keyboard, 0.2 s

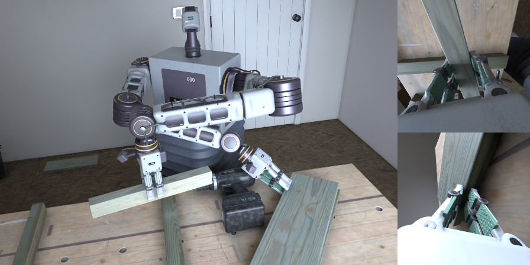R 245 747 945, 74 56 -38, -49 83 26, 16. L -178 647 828, -1 100 1, -37 -1 93, 36. Camera 798, -3 49 87, 100 6 0

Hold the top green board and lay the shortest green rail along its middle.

R> x2 L> d40 s22 q4 x35
